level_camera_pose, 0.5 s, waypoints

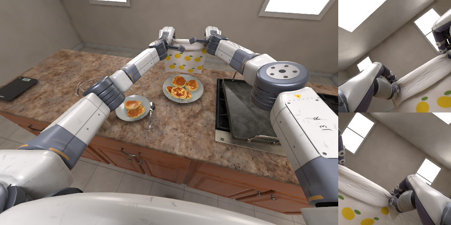R 204 322 769, 2 75 67, 14 -66 74, 1, tips 16 36 124, 22 53 126, 2 51 126, -12 47 122, -28 49 110. L 23 321 789, 23 63 74, -11 78 -62, 3, tips 16 -37 125, 21 -56 127, 5 -55 127, -13 -47 122, -28 -49 109. Base. Head 9 52. Camera 1506, 0 78 62, 100 0 0
R551580442502575567514434574001t500500500i500500500m500500500r500500500l500500500 L506580447523563574489578438003t500500500i500500500m500500500r500500500l500500500 B500500500 E500500

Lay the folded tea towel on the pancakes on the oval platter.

R551592441503573568515433572000t503533484i497477489m503490495l500501500 L507592448519564575493577436000t503466483i498523490m500512493
